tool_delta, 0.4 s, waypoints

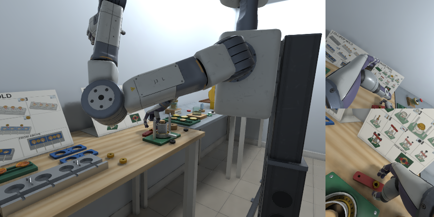R -62 327 1116, -7 98 -16, -90 1 43, 50, tips 15 14 124, 23 79 125, 6 80 125, -10 41 66, -21 39 59. L -219 -141 817, 17 34 92, 98 -9 -15, 96, tips 15 12 123, 21 -106 124, 4 -106 125, -13 -107 122, -28 -104 102. Base. Camera 368, 0 19 98, 100 -1 0

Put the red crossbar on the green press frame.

R498502525500500500499t500500500m500500500l501499500 L500500500 B500500500
